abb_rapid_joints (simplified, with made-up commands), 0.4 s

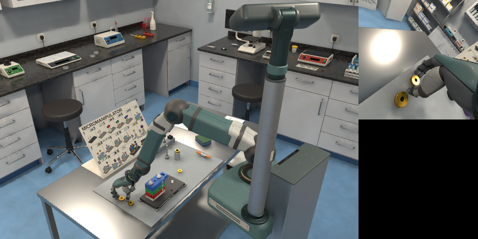R joints -26 66 91 -15 0, 600 285 26, 1 0 -100, 89 45 0, 40, tips 15 19 124, 24 75 125, 6 75 125. Torso joints 840. Base. Camera -471 875 1125, 65 -58 -49, -67 -74 0
MoveAbsJ [-26.4,66.1,91.4,-14.9,-0.2], v10, fine, tool0;
g_MoveTo 40.2;
Set_thumb [15.5,19.4,124.5];
Set_index [23.8,74.8,125.4];
Set_middle [6.0,74.6,125.4];
Set_torso [840.2];
Set_base [0.0,0.0,0.0];

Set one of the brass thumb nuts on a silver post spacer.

MoveAbsJ [-26.4,66.1,91.5,-14.9,-0.2], v10, fine, tool0;
g_MoveTo 25.8;
Set_thumb [15.6,26.7,124.5];
Set_index [23.8,66.2,125.4];
Set_middle [6.0,65.9,125.4];
